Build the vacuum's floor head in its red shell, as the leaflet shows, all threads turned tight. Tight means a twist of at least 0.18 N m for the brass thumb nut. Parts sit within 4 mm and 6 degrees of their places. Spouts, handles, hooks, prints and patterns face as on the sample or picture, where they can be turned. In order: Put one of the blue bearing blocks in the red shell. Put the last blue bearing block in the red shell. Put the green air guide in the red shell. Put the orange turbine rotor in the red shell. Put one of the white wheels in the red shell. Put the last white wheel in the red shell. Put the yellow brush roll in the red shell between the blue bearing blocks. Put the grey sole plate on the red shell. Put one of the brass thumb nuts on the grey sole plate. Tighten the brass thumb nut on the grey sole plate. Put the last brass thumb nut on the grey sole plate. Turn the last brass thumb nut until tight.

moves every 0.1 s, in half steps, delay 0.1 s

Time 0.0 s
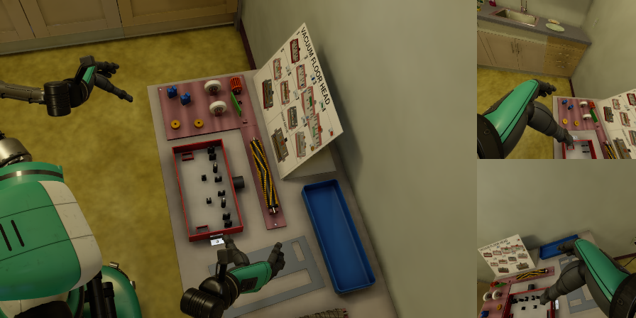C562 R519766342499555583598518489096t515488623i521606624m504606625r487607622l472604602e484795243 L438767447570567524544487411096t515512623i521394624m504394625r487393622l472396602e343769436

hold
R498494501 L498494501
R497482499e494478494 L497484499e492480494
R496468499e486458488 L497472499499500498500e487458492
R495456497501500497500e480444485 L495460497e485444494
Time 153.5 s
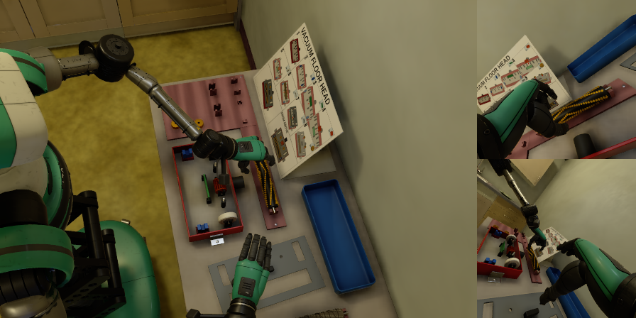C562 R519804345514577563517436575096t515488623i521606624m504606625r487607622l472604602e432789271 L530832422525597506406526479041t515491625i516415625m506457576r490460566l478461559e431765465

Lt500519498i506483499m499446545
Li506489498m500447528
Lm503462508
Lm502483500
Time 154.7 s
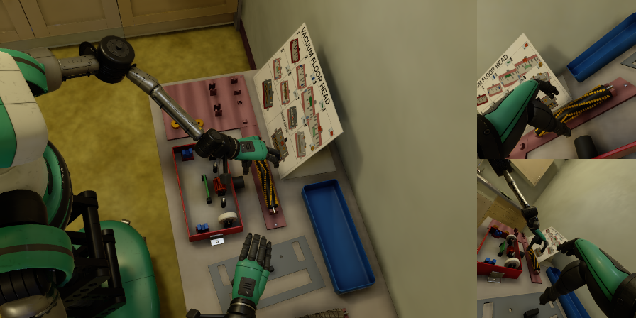C562 R519804345514577563517436575096t515488623i521606624m504606625r487607622l472604602e432789271 L531834423525597506406526479072t515497626i524410626m506411625r490460566l478461559e431766464

L502508499t499492499i500510500m500505500
L503508501t499490500i500505500m500505500
L503508501t500489500i500504500m500503500
L502508499t500498500i500502499m500504499
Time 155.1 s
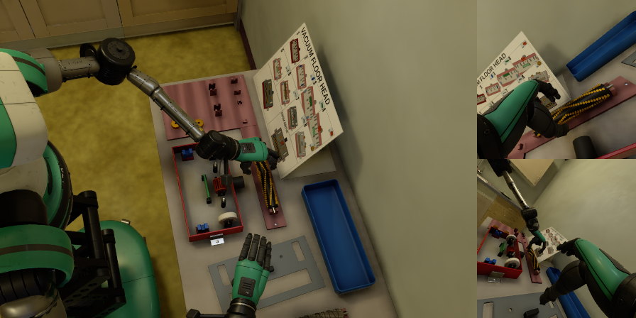C562 R519804345514577563517436575096t515488623i521606624m504606625r487607622l472604602e432789271 L532836423525597506406526479052t515489624i524423626m506421626r490460566l478461559e431767463

L502508499t501494499i500505499m500506499r500500498l501499498
L502510499t500498500i500501500m500501500r500500501l501500500
L504522501t500497500i500501500m500501500r500500501e504504488
L509532501i500498500m500498500e507508483
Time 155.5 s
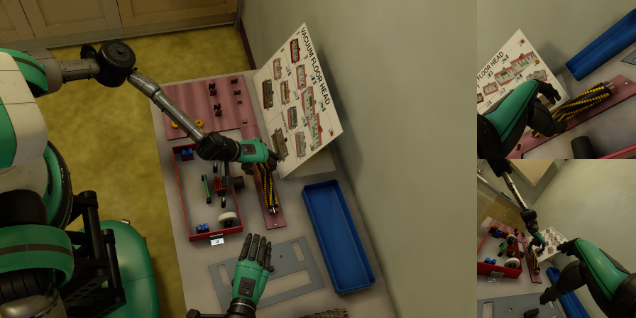C562 R519804345514577563517436575096t515488623i521606624m504606625r487607622l472604602e432789271 L532838423525597506406526479042t515484624i524426625m506426625r490460565l479461558e432767462

L509530503e505510484
L507524502t500499500e504510486
L505514503
L502510499
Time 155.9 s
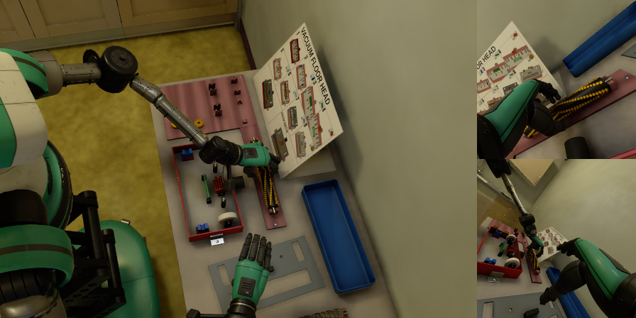C562 R519804345514577563517436575096t515488623i521606624m504606625r487607622l472604602e432789271 L534844424525597506406526479043t515483624i524424625m506424625r490460566l479461559e433769458

L500506500
hold
hold
hold
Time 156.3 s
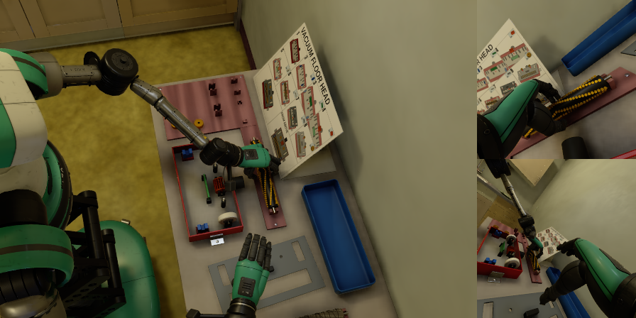C562 R519804345514577563517436575096t515488623i521606624m504606625r487607622l472604602e432789271 L534845424525597506406526480043t515482624i524424625m506424625r490460566l479461559e433770457

Lt500495500i500504500m500504500
hold
Lt500495500
Lt500496500i500504500m500504500
Lt500496500m500504500
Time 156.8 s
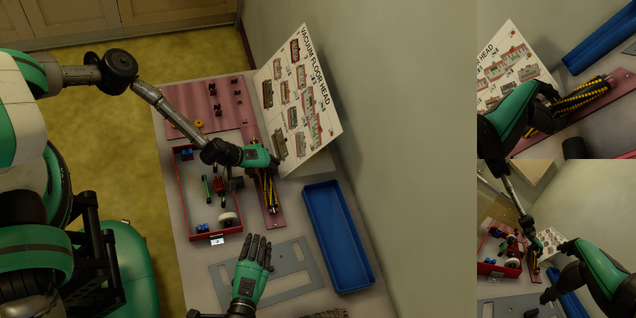C562 R519804345514577563517436575096t515488623i521606624m504606625r487607622l472604602e432789271 L534845424525597506406526480035t515478624i524428625m506428625r490460566l479461559e433770457

Lt500499500i500504500m500504500
Lt500497499i499500500m500501500r500500499
Lt500491498i499502500m500502499r500500497l500499498
Lt501485497i499505499m500505498l501500497
Lt501486497r500500497
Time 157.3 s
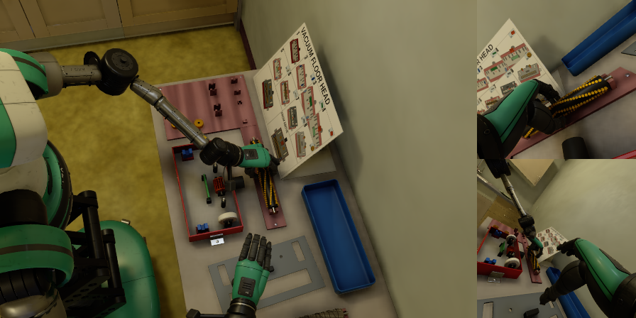C562 R519804345514577563517436575096t515488623i521606624m504606625r487607622l472604602e432789271 L534845424525597506406526480032t515476624i523429625m506429625r490460565l479461558e433770457

Lt501486497i500508498m500508498r500500497l501500498
Lr500500497l500500498
Lr500500497l500500498
Lm499507498r500500497l500500498
hold
Lr500499497l500499498
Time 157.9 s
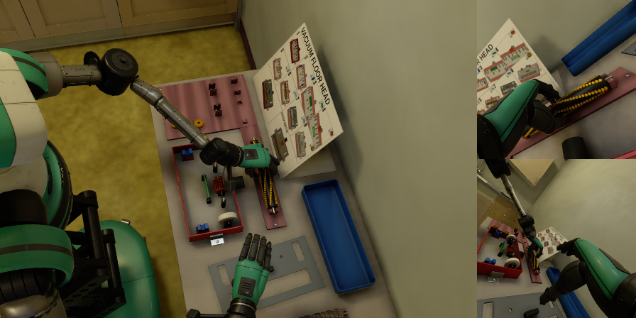C562 R519804345514577563517436575096t515488623i521606624m504606625r487607622l472604602e432789271 L534845424525597506406526480030t515475624i524430625m506430625r490460560l479461554e433770457

hold
L500496500
L500490500r500499499l500499499
L500482500
L499474498
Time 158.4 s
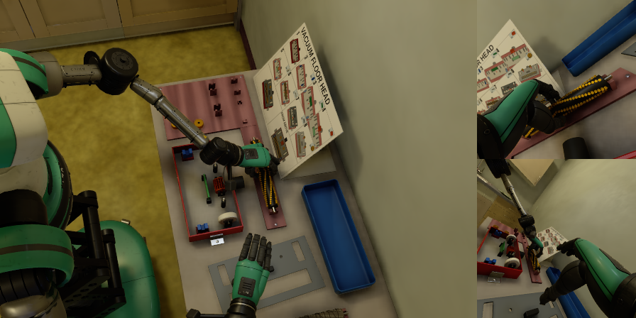C562 R519804345514577563517436575096t515488623i521606624m504606625r487607622l472604602e432789271 L534844424525597506406526479030t515475624i524430625m506430625r490459557l478459552e433770458

L497460499r500499499l500499499
L498442501
L496424499499500503500e501462527
L488410496499500504500e500454532
